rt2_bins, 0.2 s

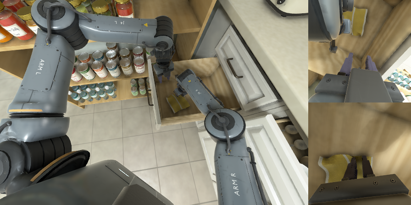R 601 47 469, 12 4 -99, 90 -43 9, 20. L 543 164 661, 5 -10 -99, -83 56 -9, 40. Base. Head 31 69. Camera 208 29 1184, 31 19 -93, 52 -85 0

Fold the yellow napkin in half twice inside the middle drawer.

0 126 129 128 128 126 128 218 128 128 128 128 128 128 145 128 128 128 128 128
